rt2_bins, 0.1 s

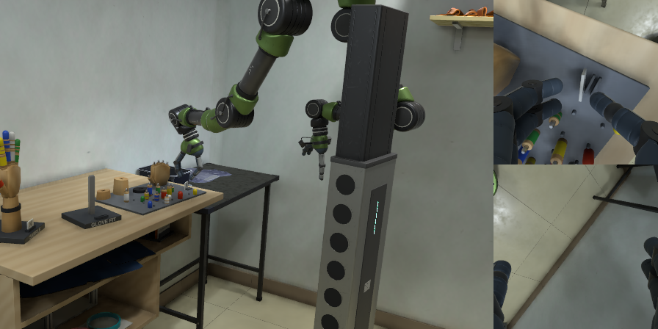R 208 -270 134, 33 -37 -87, 76 -44 48, 126, tips 0 -75 146, 12 74 147, -12 74 147. L 585 72 67, 16 7 -98, -90 -40 -17, 26, tips 0 23 145, 12 -21 147, -12 -21 147. Base. Camera -730 1457 552, 58 -79 -22, -79 -60 7

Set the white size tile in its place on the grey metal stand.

0 128 128 128 128 128 128 0 128 128 128 128 128 128 128 128 128 128 128 123 127 128 129 217 128 127 128 128 129 128 128 129 128 128 128 128
